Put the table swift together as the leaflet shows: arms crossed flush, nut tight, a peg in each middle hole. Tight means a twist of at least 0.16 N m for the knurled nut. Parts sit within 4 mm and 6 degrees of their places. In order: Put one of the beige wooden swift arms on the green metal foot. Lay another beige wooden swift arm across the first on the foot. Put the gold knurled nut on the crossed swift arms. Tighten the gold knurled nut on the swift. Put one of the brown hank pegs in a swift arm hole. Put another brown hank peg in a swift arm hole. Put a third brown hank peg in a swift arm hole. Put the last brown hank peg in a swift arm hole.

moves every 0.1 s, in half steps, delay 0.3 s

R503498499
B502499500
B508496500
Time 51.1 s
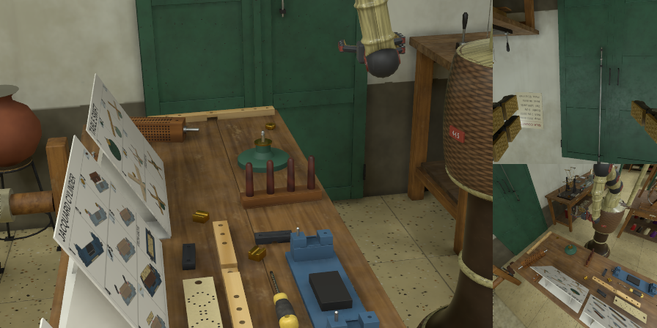C523 R583622736504507600400504504132e568513666

B517491500
R497498501 B525487500
B531484500
B535482500
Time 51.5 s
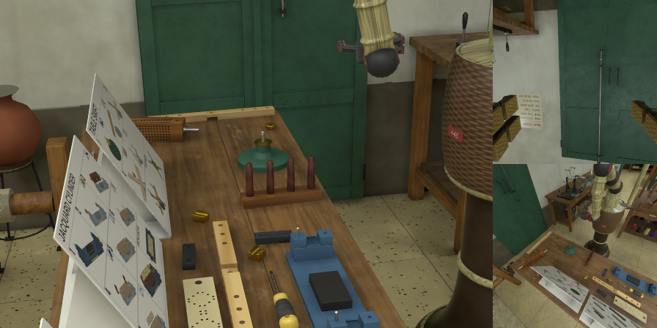C523 R580622736504507600400504504132e565513667

B536480500
B536481500
B533483500
B528485500
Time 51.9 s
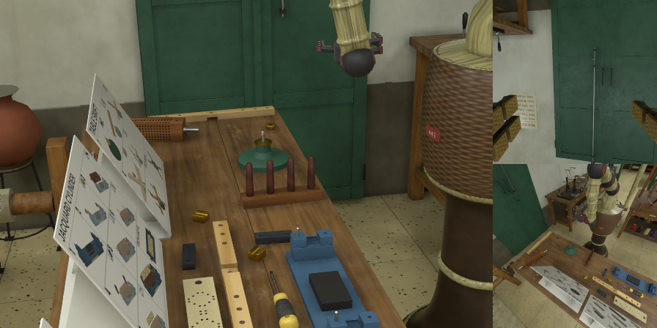C523 R564623739504507600400504504132e550513669

B521489500
B513493500
hold
hold
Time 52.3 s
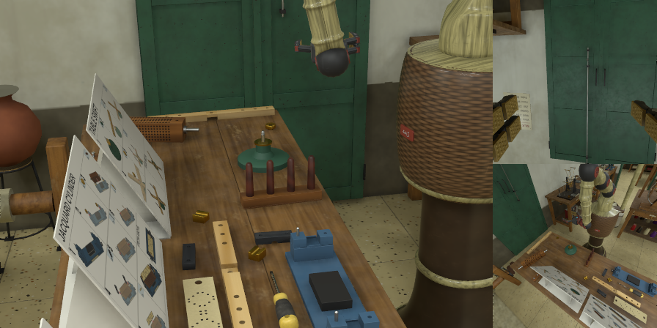C523 R551623742504507600400504504132e537513672

hold
hold
hold
hold
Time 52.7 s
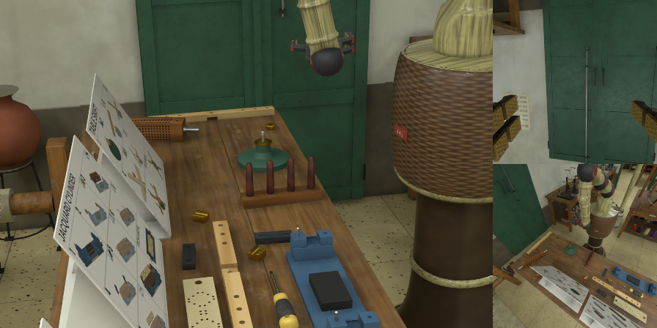C523 R551622742504507600400504504132e536513672

hold
hold
R499500487497506501460
R491506470494514498460
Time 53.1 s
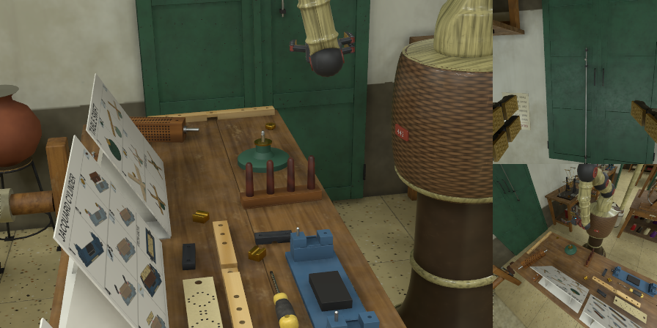C523 R550623742504507600400504504132e536513672

R480516445488522499460
R473524423482528498500
R466530401474530499500
R463536388467530499460
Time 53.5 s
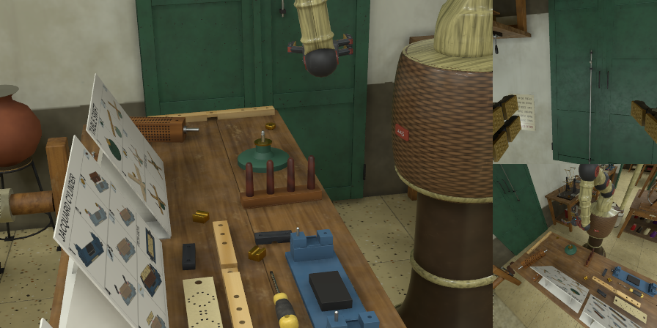C523 R548624736512511599401505512132e537512667

R460538381464526500460
R460538378463522501460
R459534380462516503460
R459530380459514503460
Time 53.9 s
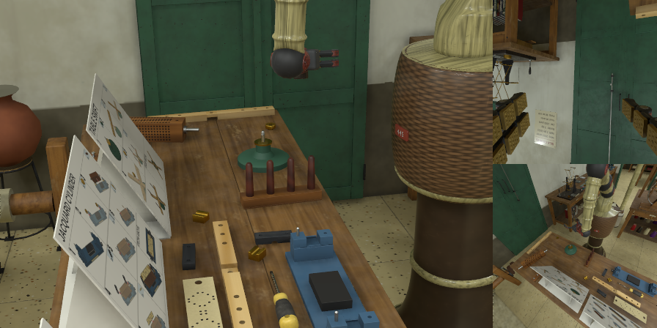C523 R540632715532529590405510530107e540508657

R457526379459510503462
R455522377461508505500
R456516376461504505500
R455512375461502505500
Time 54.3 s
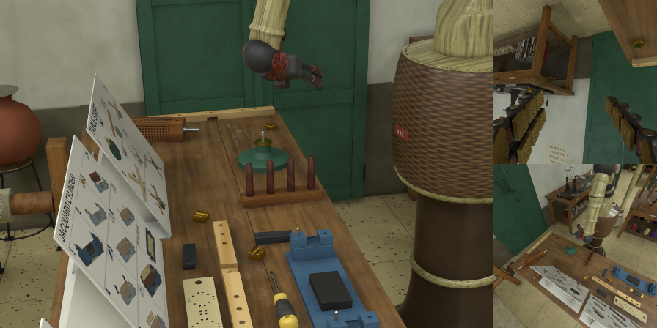C523 R530638691539551576408517536070e544506650

R456506376461502507500
R459504375461500507500
R459498375461498507500
R459494375462496506500
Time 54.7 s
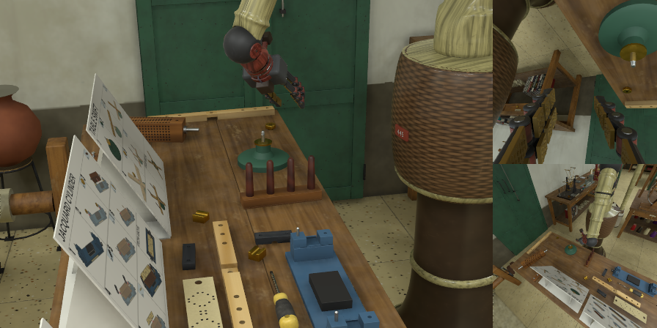C523 R521642666538570560408522532051e548503644

R459488375464496507500
R461484376463496508500
R462478375463494508500
R464472376463494508500
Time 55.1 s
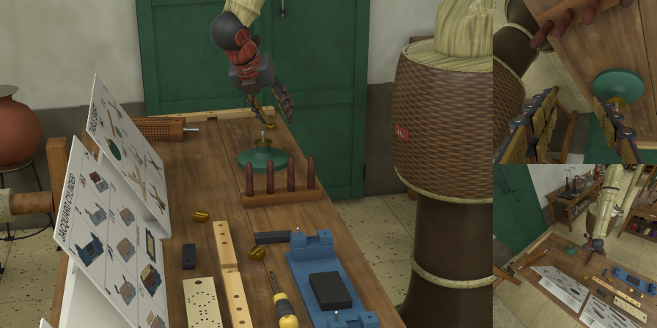C523 R512641640533584542406525524051e551501639

R466466375464492510500
R468462376464492510500
R471458379464492510500
R473454380466492511500
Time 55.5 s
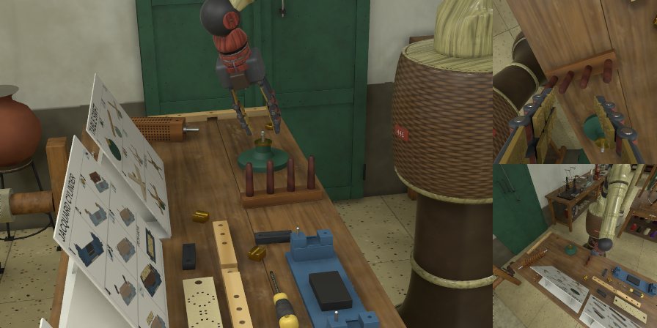C523 R503637615526594522404523514051e555499635

R475448381466490511500
R477444380466490511500
R481440383466490511500
R484436385468490512500
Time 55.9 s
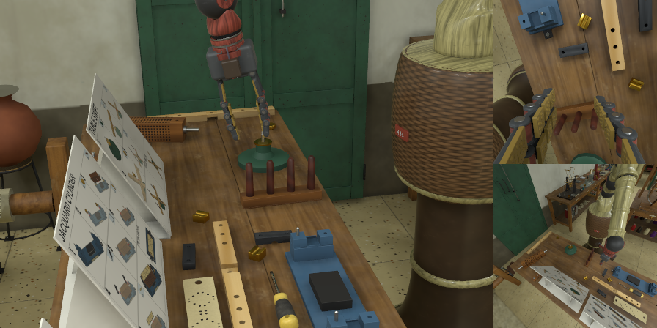C523 R497629590518598502402518503051e559497632

R485430388468490512500
R488428390468490512500
R492432402470492511500
R495440419474492509500
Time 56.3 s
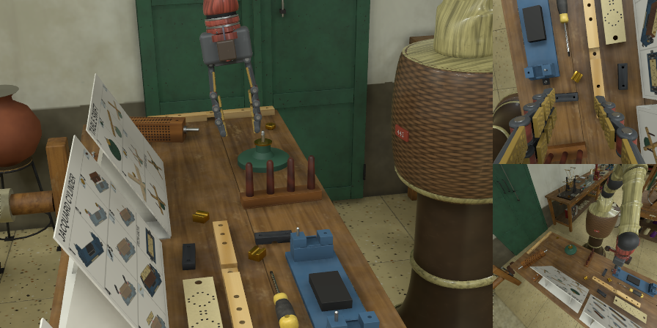C523 R492617566511598482401510493051e562496629

R496452442481494506500
R498466464487496505500
R501482484
R502492497
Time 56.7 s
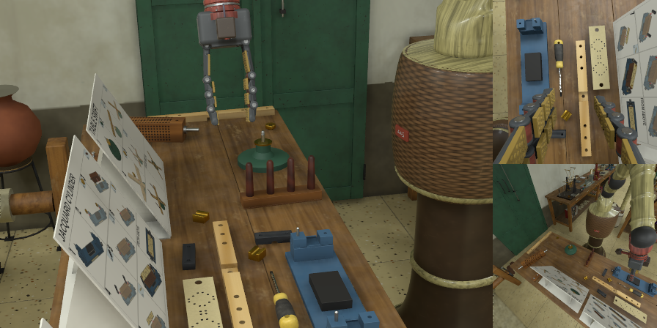C523 R490606548506594467401501487051e565494627

hold
hold
hold
hold
R503494507
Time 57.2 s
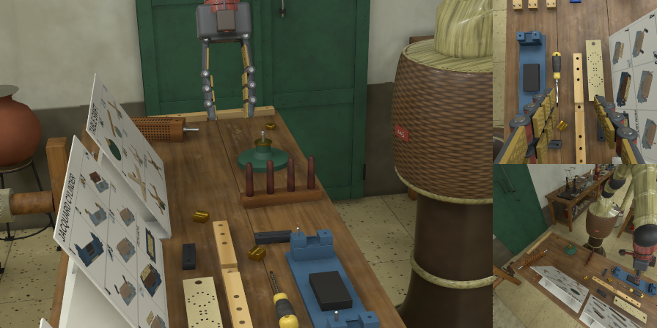C523 R490604546505593464401500486051e565494627

R503492507
hold
hold
hold
R502498504
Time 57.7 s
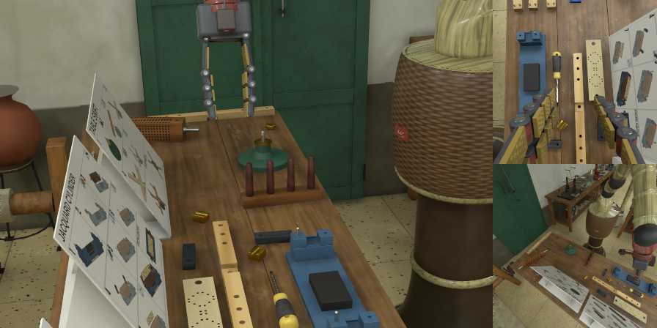C523 R490604546505593464401500486051e566493628

R502504504e490520493
R502514504e490530493
R503528502e490544493
R503538502e488552492
R502546504e488556492
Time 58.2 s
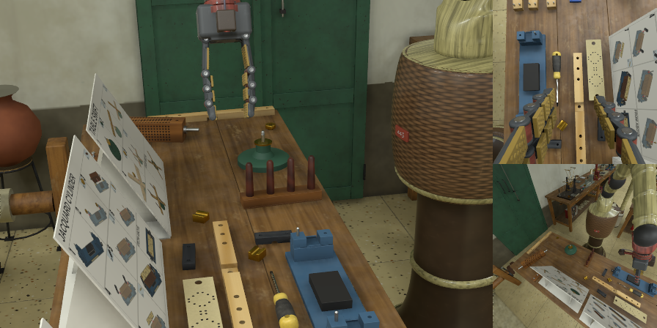C523 R490605546505593464401500486051e566495627

R501544503e488556492
R502538504e490554493
R502534504e492552494
R502532504e492552494
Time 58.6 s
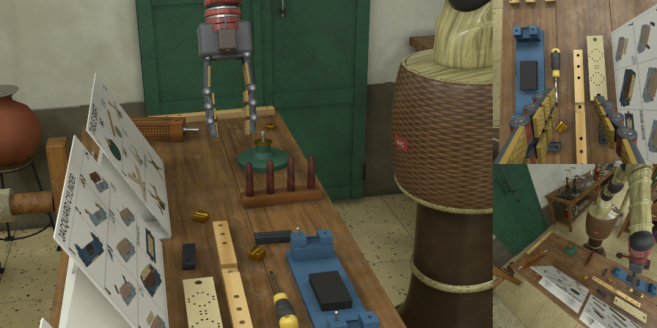C523 R490615546505593464401500486051e565503627

R502536504e490554493
R502536501e490554493
R502536501e490554493
R502534501e490552493
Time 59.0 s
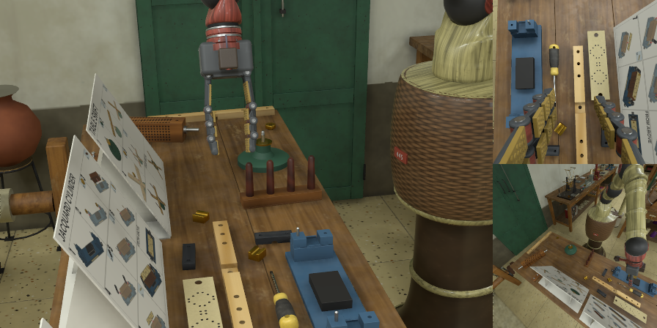C523 R490623547505593464401500486051e565511627

R502534504e490550493
R502532504e492548494
R502532504e492550494
R502534504e492552494
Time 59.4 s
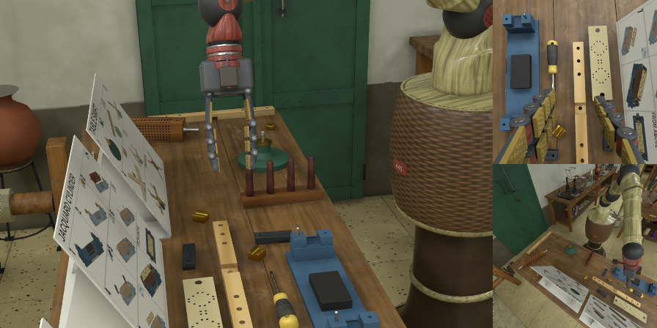C523 R490631546505593464401500486051e565519627

R501536503e490554493
R501536503e490552493
R501532503e492550494
R503534502e492550494
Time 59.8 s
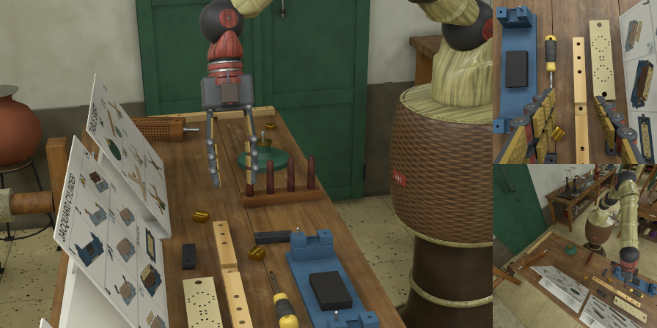C523 R490638546505593464401500486051e565527627

R503534502e492550494
R503534502e492550494
R501528503e493548495
R501518503e495544497
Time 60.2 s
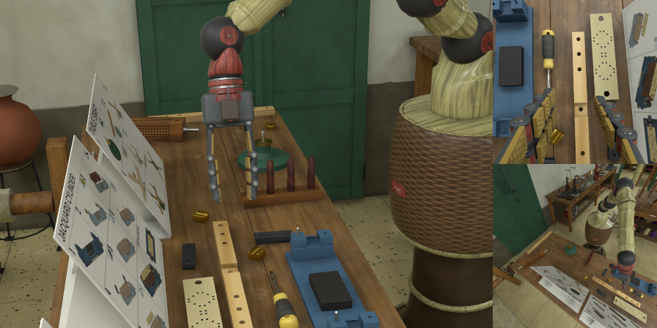C523 R490646546505593464401500486051e565535627

R501506503
hold
hold
hold
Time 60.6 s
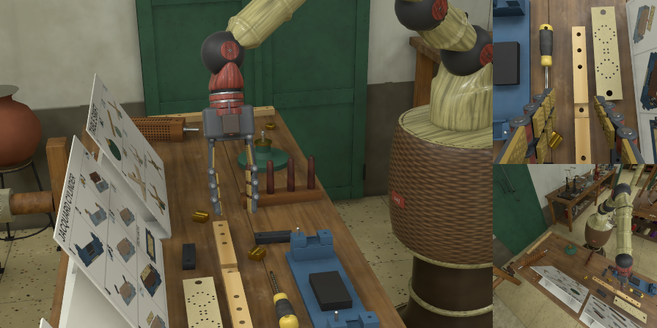C523 R490651546505593464401500486051e566541627

hold
hold
R500510500498500499490
R499526497
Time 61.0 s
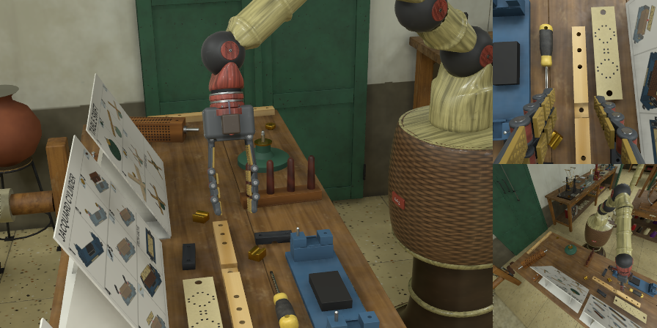C523 R490651546505593464401500486051e565541627

R495552494
R491568489
R493580485
R494584484
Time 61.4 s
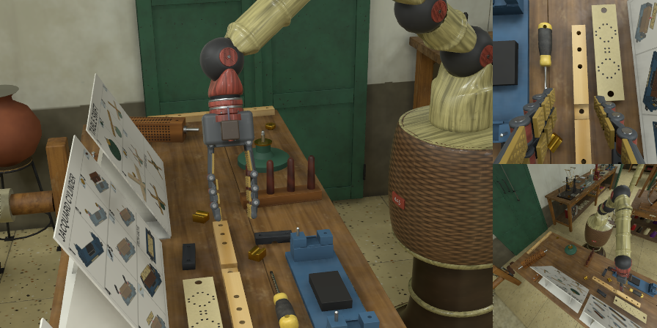C523 R490656545505593464401500486050e563544626

R498576482
R501568481
R502556482
R503544485
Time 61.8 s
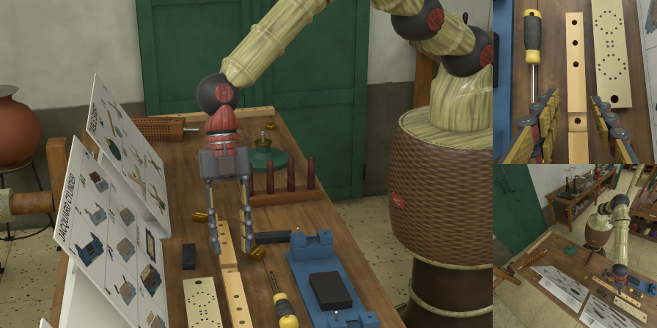C523 R488674542506593464401501486041e558554621

R502526489
R503514495
R503504499
hold
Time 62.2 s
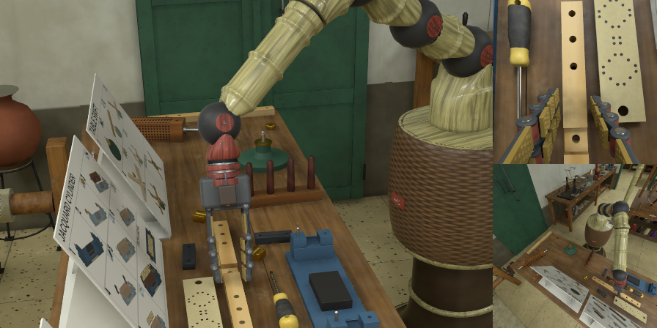C523 R488684538506593464401501486041e556560617

hold
R502496504500500500475
hold
hold
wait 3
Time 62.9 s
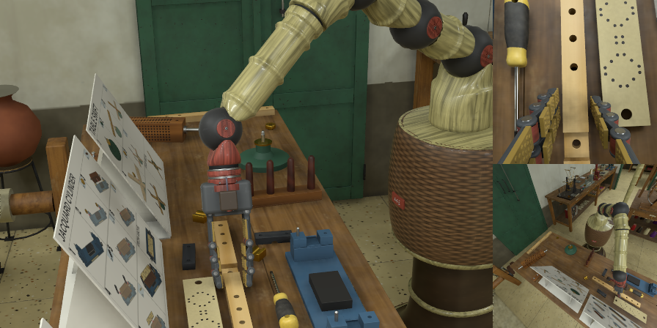C523 R488685538505593464401500486041e555561617

hold
hold
hold
hold
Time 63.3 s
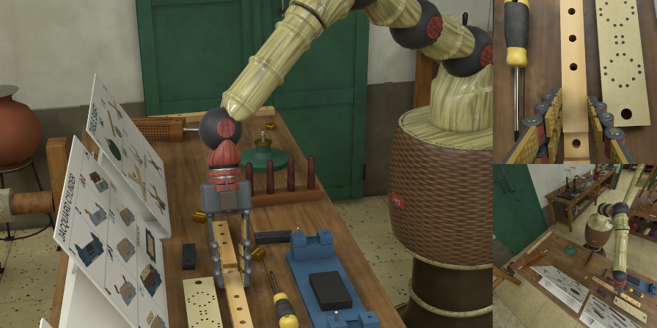C523 R488685538505593464401500486032e555561617

R502494501
R502486501
R501474503
R502450508
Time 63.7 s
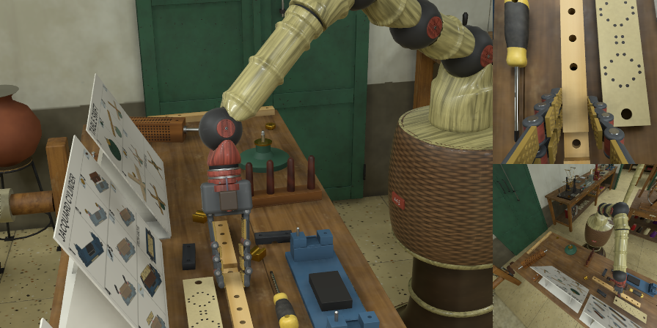C523 R488685538505593464401500486032e555561617

R503428514500502500500
R505406528500506500500
R508398544500508500500
R511404566500510500500
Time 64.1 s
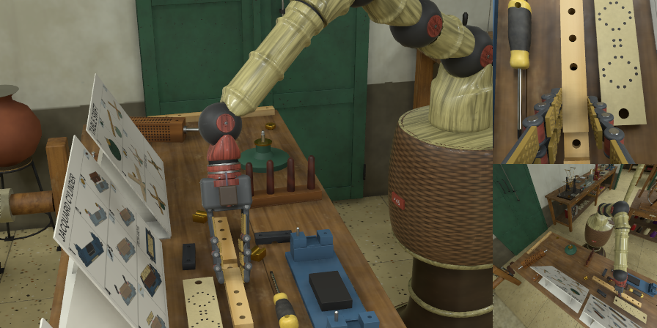C523 R488679538505593463401500486031e558556619

R513418584501512498500
R516436598501514498500
R517450606501514498500
R520464613501516498500
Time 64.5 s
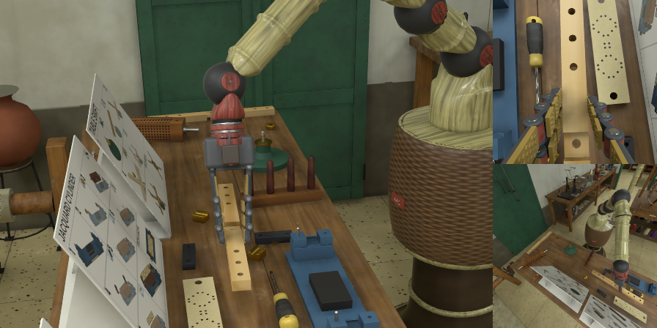C523 R490660548502593462400500493031e565540628

R519472617501518498500
R520480620503518499500
R520486620503518499500
R518490619503518499500
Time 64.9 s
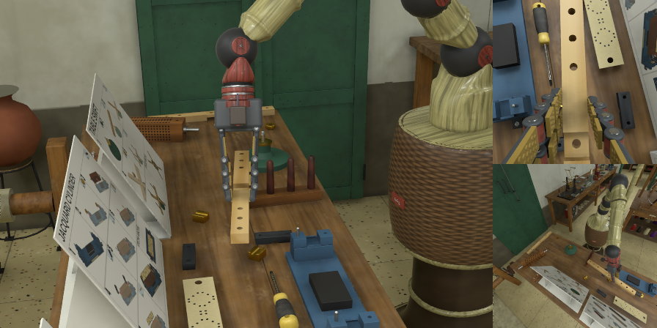C523 R494651569499592462400500504031e573527642

R518492619501518498500
R520496620503518499500
R521498621503520499500
R520498620503520499500
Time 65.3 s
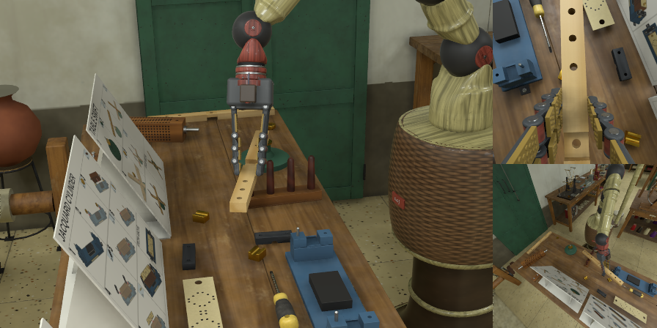C523 R498649592494592462401500517031e580519654

R519498622501520498500
R519498622501520498500
R519498622503518499500
R520498620503518499500
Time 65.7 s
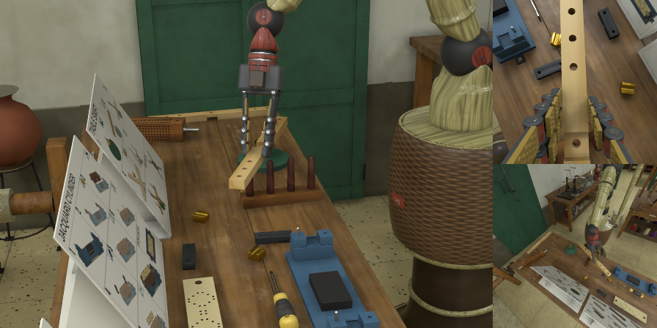C523 R503649616489592464405500530031e587513664

R520498620503520499500
R519498622503520499500
R519500622503518499500
R520506620501518498500
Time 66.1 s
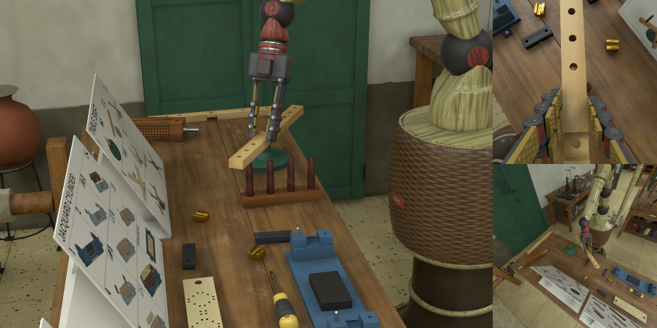C523 R507648640484592465409500542031e594510673

R519514614501518498500
R518530602503516499500
R513542584504512498500
R509542554504508498500
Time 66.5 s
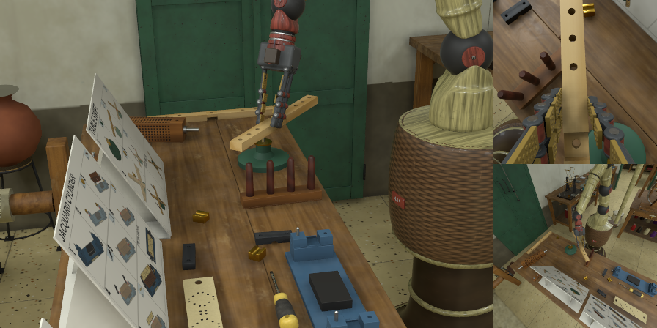C523 R512649663480592467415501553031e597509681

R504534529503506499500
R503518509
hold
hold
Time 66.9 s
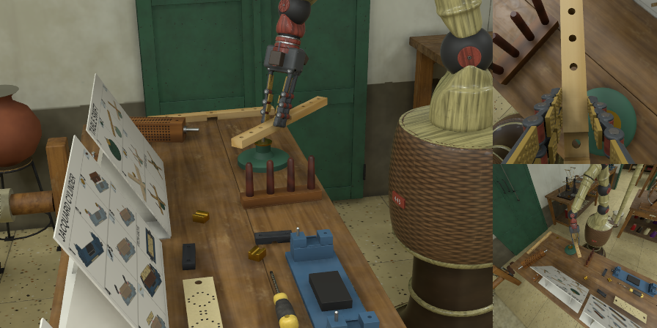C523 R514657678479593469420501559031e593511685

hold
hold
R501498498
R502498497
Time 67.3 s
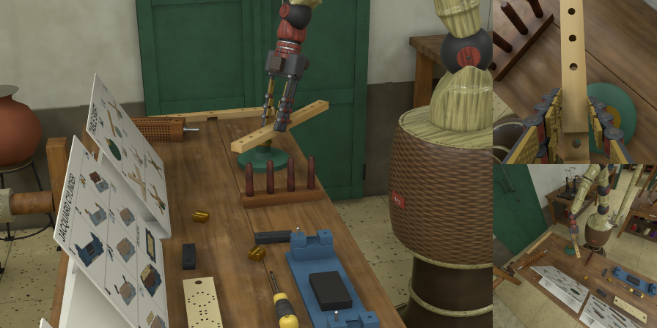C523 R514659678478593470420501560031e592511686

hold
hold
hold
R493496503
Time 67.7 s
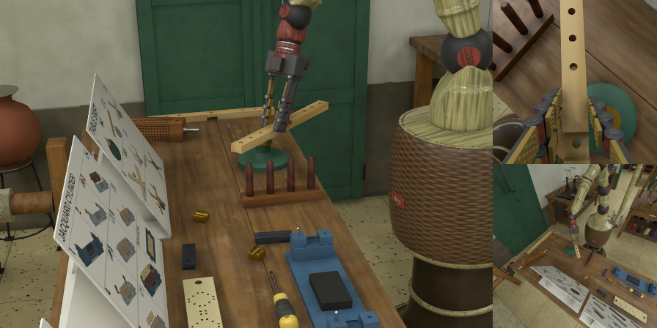C523 R514659678478593470420501560031e592511685

R482496505
R466496508
R454496510502500501500
R450498512503500502500
R457504510
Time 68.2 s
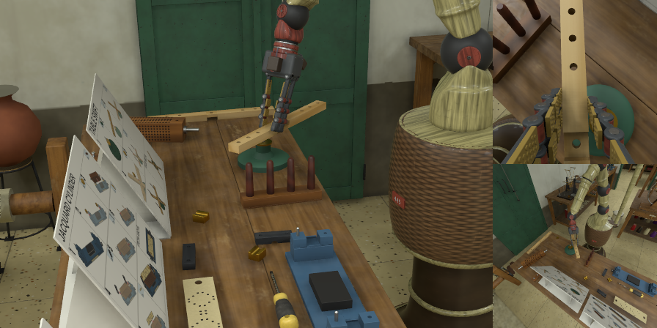C523 R511659679478593470420501560031e590512686

R471510507
R486516503
R499520502
R503522499
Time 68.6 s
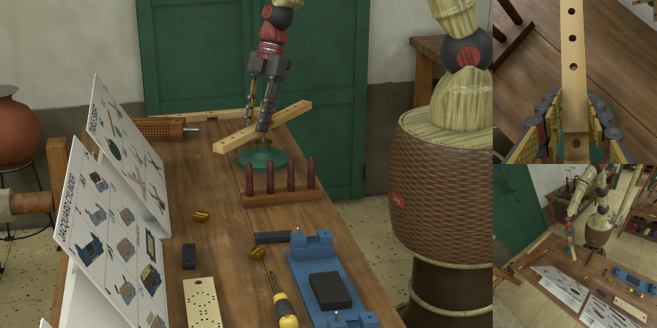C523 R501661681478593471420500560031e583515687

R503524499
R503524499
R503520499
R503512499
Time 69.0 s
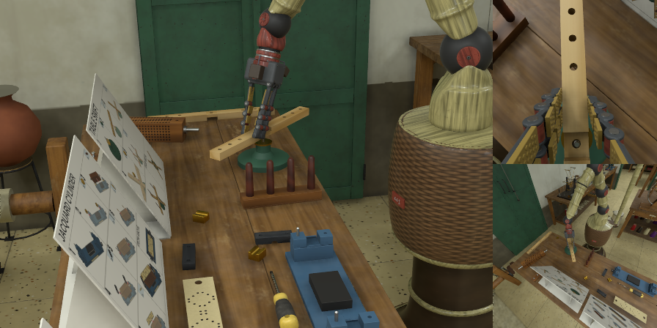C523 R501666681477593471420499560031e579518688

hold
hold
hold
hold
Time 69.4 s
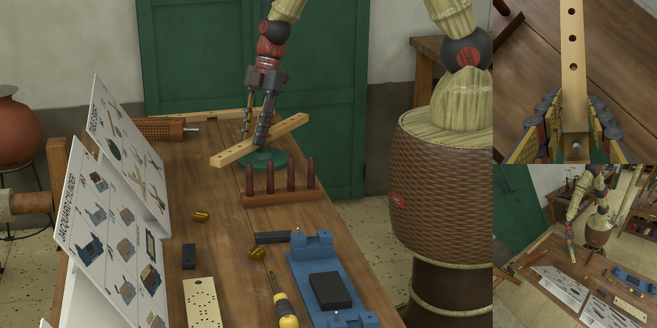C523 R501669682477593471420499560031e577519689

R503498499500500500517
hold
hold
hold
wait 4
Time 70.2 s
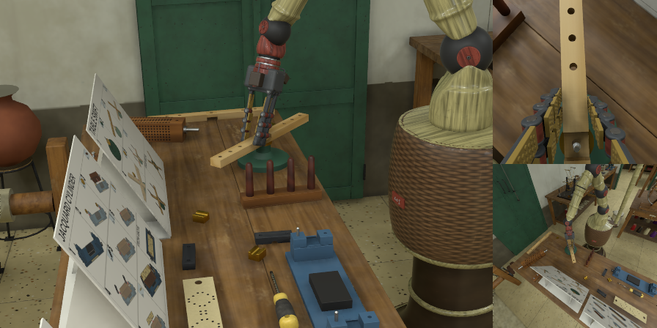C523 R501669682477593471420499560040e577519689

R501490498
R501480498
R501458506
R499436516500504500500
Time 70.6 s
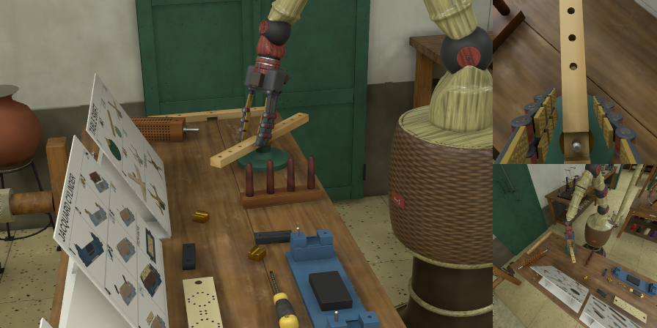C523 R501669682477593471420499560049e577519689

R490424536500508500500
R480430561500512500500
R470452586500516500500
R464474602500520500500
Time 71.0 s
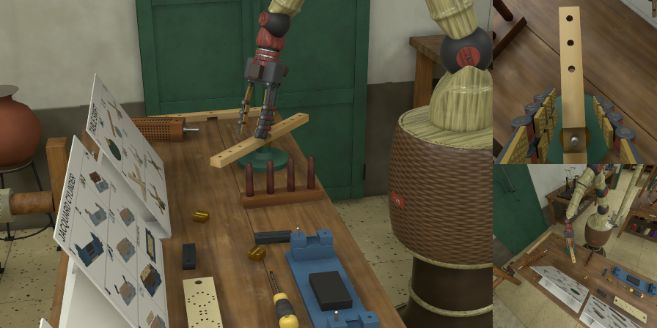C523 R500660684477593472421499562049e584515688

R464494609500520500500
R462502612500522500500
R462506612500524500500
R463508611502524501500
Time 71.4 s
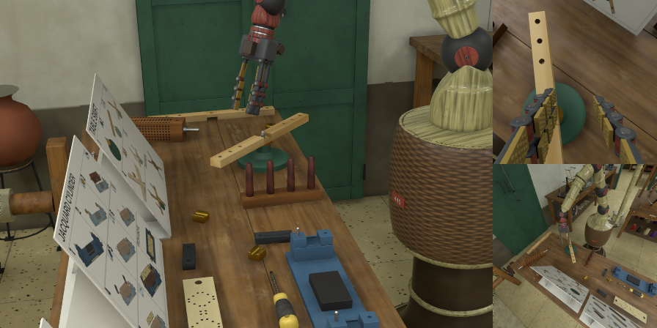C523 R494652702474593474429500571049e584516695

R463506611502524501500
R463506611502524501500
R460506611502526501500
R462506609502526501500
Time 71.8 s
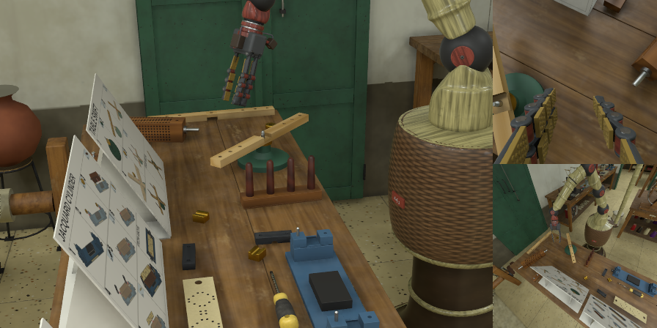C523 R487654725470593478441500581049e578521705

R462504609502526501500
R462506609500526500500
R460512608500526500500
R458522607502526501500
